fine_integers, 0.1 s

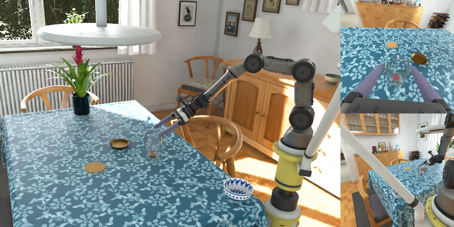R 584 18 136, 72 43 -54, 51 -86 0, 80. Camera 221 1276 722, 23 -91 -36, -96 -26 5
58410,1827,13612,-24635,-6753,-13465,8000

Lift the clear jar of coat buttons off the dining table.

60075,2782,12311,-24634,-6750,-13489,8000
